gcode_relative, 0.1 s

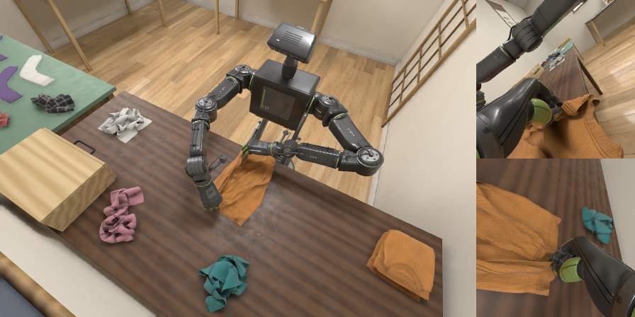R 628 -37 40, -10 -22 -97, 40 88 -24, 0, tips 16 48 121, 23 57 126, 3 54 124, -13 50 122, -27 51 109. L 338 -25 49, 10 -44 -89, -17 87 -45, 0, tips 15 -41 124, 22 -53 126, 3 -49 125, -13 -47 122, -28 -49 109. Base. Camera 910 191 886, -51 -23 -83, -48 88 5

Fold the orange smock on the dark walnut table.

T1 G91 G1 X-0.7 Y0.2 Z-0.2
T2 G91 G1 X0.0 Y0.4 Z0.0
